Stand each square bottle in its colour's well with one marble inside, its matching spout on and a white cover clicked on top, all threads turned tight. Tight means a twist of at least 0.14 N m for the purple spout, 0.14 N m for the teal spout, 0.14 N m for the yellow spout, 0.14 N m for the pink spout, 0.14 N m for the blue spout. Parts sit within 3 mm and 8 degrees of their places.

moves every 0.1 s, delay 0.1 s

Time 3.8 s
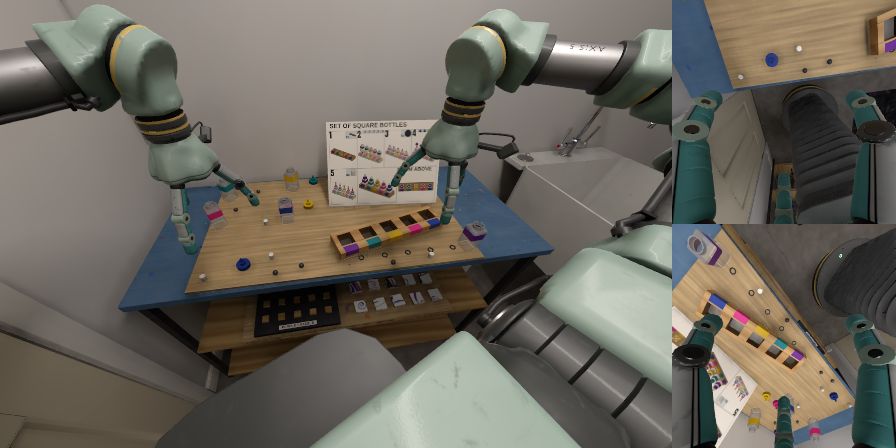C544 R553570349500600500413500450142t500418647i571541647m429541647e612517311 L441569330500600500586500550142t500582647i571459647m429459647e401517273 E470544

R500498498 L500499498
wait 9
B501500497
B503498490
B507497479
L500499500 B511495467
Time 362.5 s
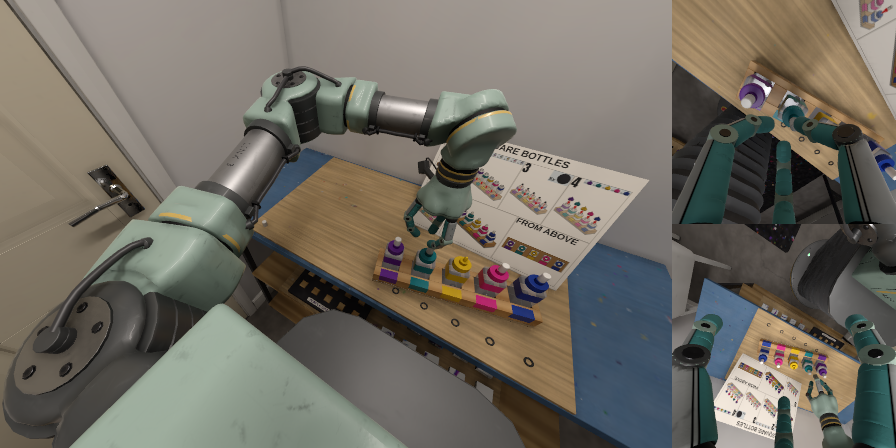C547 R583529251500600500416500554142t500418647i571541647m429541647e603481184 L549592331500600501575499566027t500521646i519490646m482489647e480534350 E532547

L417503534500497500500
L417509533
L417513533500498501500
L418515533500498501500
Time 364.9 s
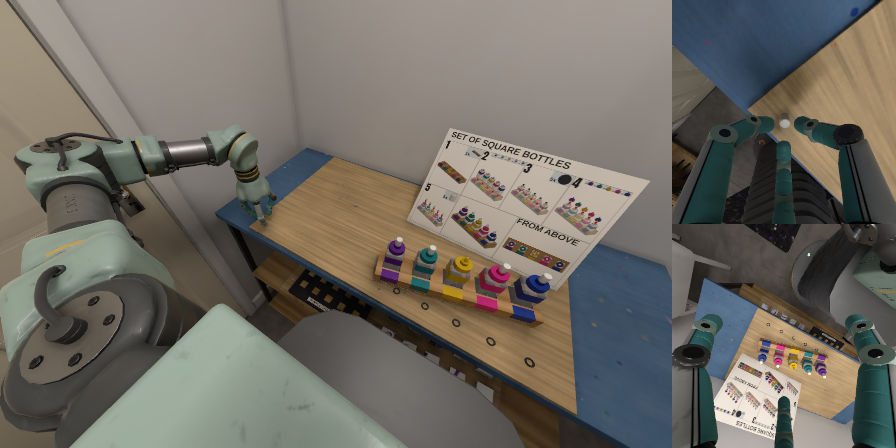C547 R583529251500600500416500554142t500418647i571541647m429541647e604481185 L442625377500600500565500576027t500522646i519489646m481489647e393552328 E532547

hold
hold
L501498498
L502498497
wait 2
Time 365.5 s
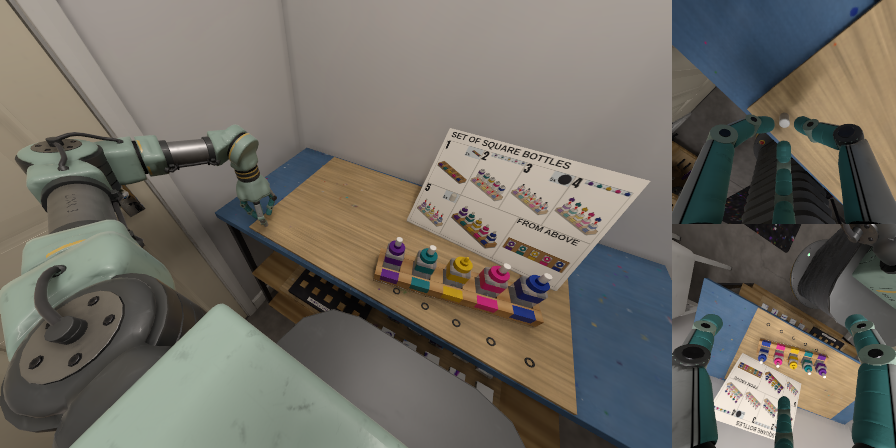C547 R583529251500600500416500554142t500418647i571541647m429541647e604481184 L443625376500600500565500576027t500522646i519489646m481489647e393552327 E532547

hold
hold
L500504499
L500509500
L500515500
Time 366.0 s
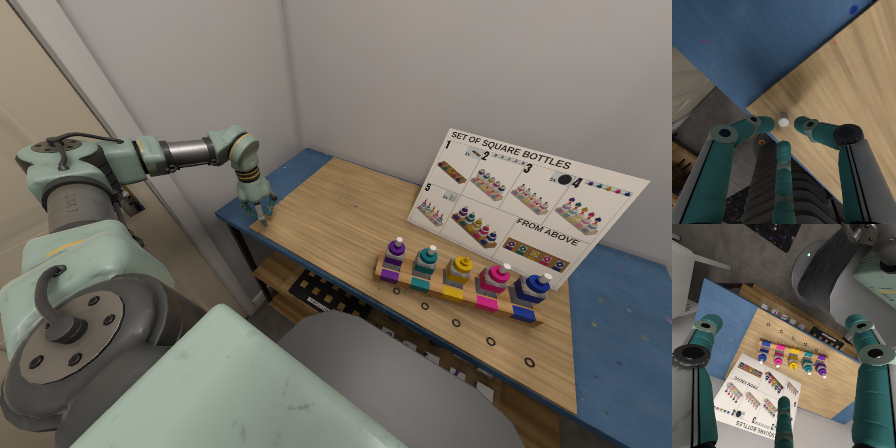C547 R583529251500600500416500554142t500418647i571541647m429541647e604481184 L443626376500600500565500576027t500522646i519489646m481489647e394552328 E532547

L500517500
L500515499
L501511499
hold
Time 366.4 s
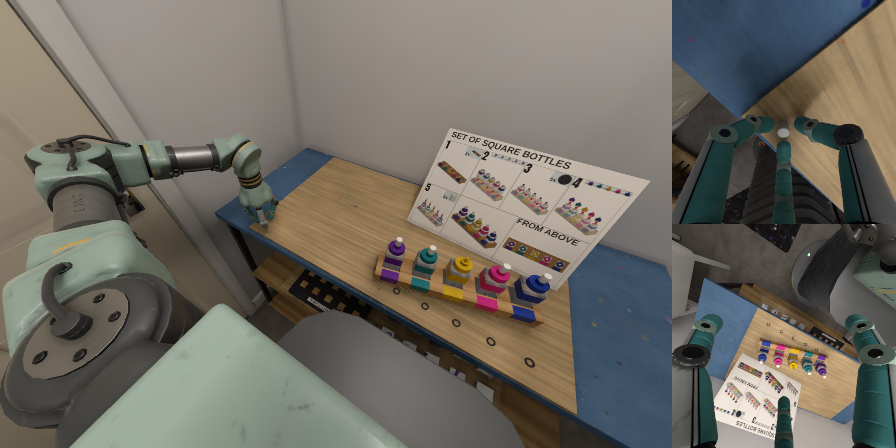C547 R583529251500600500416500554142t500418647i571541647m429541647e604481184 L443632376500600500565500576027t500522646i519489646m481489647e394553328 E532547

hold
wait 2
Lt500496500i497502500m503502500
Lt500491500i496502500m504503500
Lt500496500
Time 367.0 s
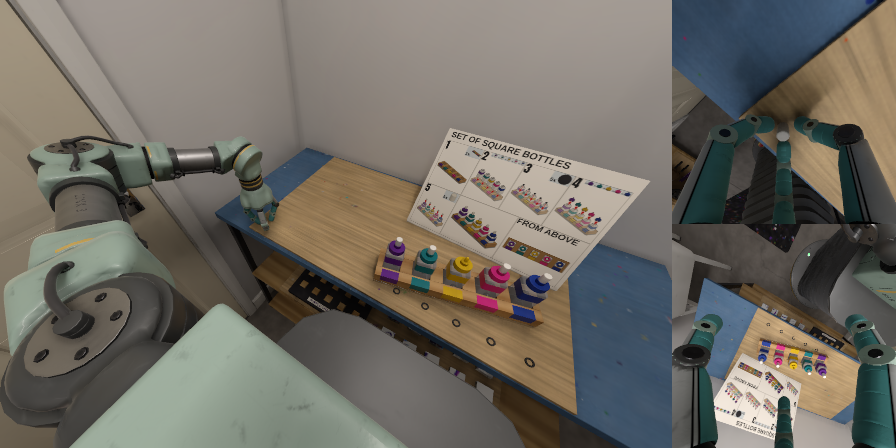C547 R583529251500600500416500554142t500418647i571541647m429541647e604481184 L443632377500600500565500576024t500520646i517490646m483490647e395554329 E532547

Lt500495500i496502500m504503500
Lt500497500i496502500m504502500
Li496502500m504502500
Lt500495497i493504496m508504496
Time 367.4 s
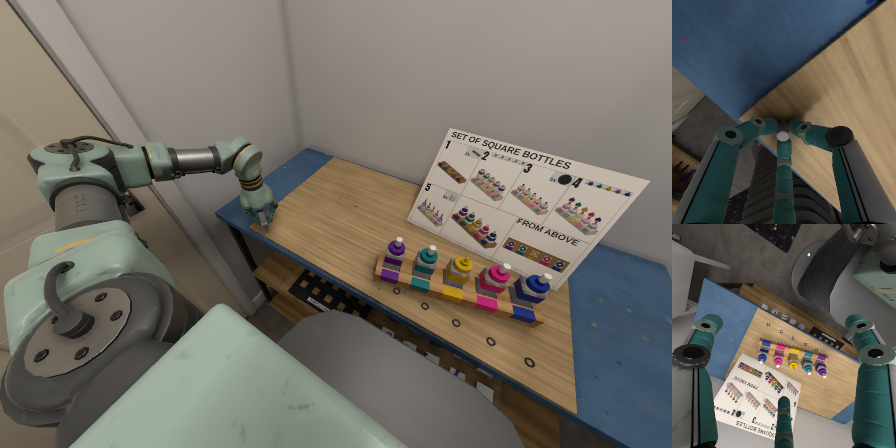C547 R583529251500600500416500554142t500418647i571541647m429541647e604481184 L443632376500600500565500576013t500514647i513492647m487493647e395554329 E532547

Lt500489494i486508491m515508491
L500499499t500486493i483510489m518510489
Lt500487493m517510489
L500497499t500485492i481511488m519511487
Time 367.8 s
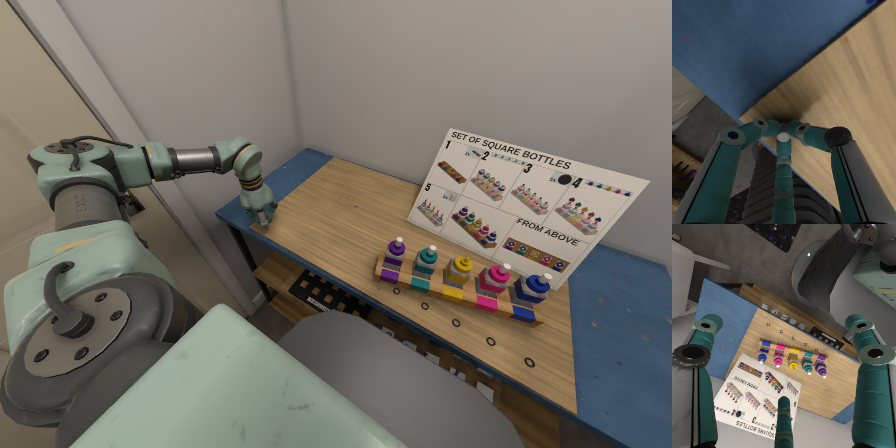C547 R583529251500600500416500554142t500418647i571541647m429541647e604481184 L443632377500600500565500576009t500512646i511493645m489494646e395554329 E532547

L500489498i482511488m518511488
L501480498500500501500t500486492
L505470496
L513463493
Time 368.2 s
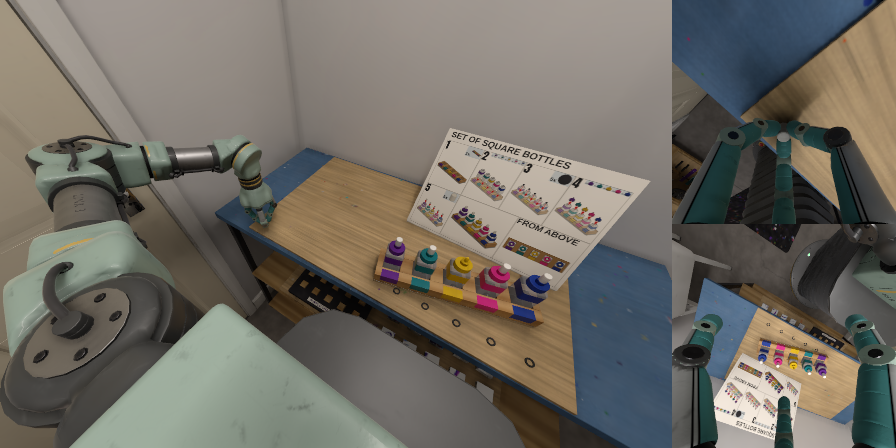C547 R583529251500600500416500554142t500418647i571541647m429541647e604481184 L443630376500600500565500576008t500512645i511493645m489494646e394553328 E532547

L529459486
L546458480e516487514
L560461474e526485522
L567464471i482512488m518507489e532482526
